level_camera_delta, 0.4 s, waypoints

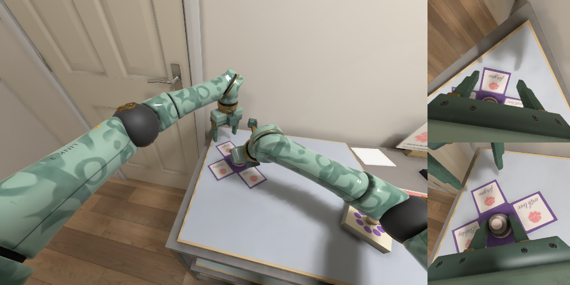R 95 406 365, -17 82 55, 96 1 29, 44. L 45 376 460, -1 100 4, 87 -1 49, 82. Base. Camera 446, 0 67 74, 100 0 0

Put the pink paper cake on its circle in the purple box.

R500502500500500500513 L500500500 B500500500
